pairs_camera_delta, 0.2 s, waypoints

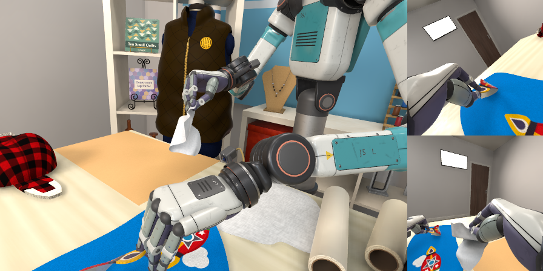R -23 -72 578, -25 84 -48, -86 -42 -28, 0, tips 14 46 122, 21 52 120, 3 50 124, -13 48 120, -28 50 106. L -74 154 333, -52 84 17, 74 34 59, 0, tips 15 -46 122, 22 -55 121, 5 -42 120, -12 -48 120, -27 -50 106. Camera 1122, 6 -94 -32

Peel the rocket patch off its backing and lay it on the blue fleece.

R: position x=+0 y=+0 z=+0 rotation rx=+0.0 ry=+0.0 rz=+0.1 thumb thumb_x=+9 thumb_y=+40 thumb_z=-31 index index_x=-2 index_y=-23 index_z=-12 middle middle_x=+3 middle_y=-16 middle_z=-9 ring ring_x=+0 ring_y=+1 ring_z=+0 little little_x=+0 little_y=+0 little_z=+0 | L: position x=+11 y=+23 z=+16 rotation rx=-0.2 ry=-0.1 rz=+0.5 thumb thumb_x=+7 thumb_y=-40 thumb_z=-30 index index_x=-4 index_y=+26 index_z=-13 middle middle_x=+1 middle_y=+7 middle_z=-5 ring ring_x=+0 ring_y=+0 ring_z=+0 little little_x=+0 little_y=+0 little_z=+0
